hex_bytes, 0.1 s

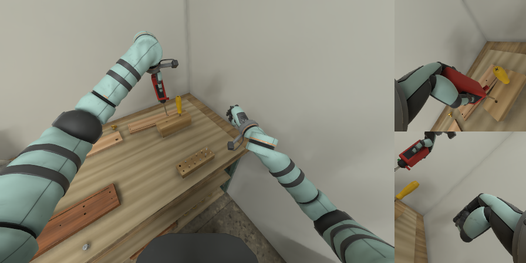R 129 364 444, -20 64 74, -17 -77 62, 0, tips 17 37 67, 14 40 105, 5 37 62. L -167 301 555, 0 100 0, 33 0 -94, 36, tips 17 -16 104, 21 -63 105, 5 -65 105. Base. Head 0 42. Camera 586, 0 72 69, 100 0 0

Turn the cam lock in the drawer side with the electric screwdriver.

800800800800800800FFF8008008008008008008008008008028027F4800800800BE6800800800800800800800800800800800800800800
